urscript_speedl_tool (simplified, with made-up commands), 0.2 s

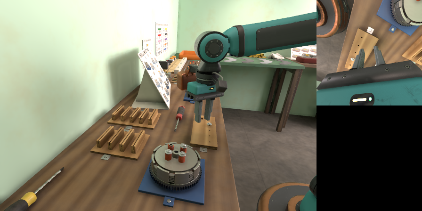R 150 276 551, 0 100 0, -90 0 -44, 28. Camera 371, 0 39 92, 100 -1 0

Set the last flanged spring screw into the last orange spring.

speedl(in_tool([-0.068, -0.143, 0.022, 0.00, 0.00, -1.80]), a=5)
rq_move(190)
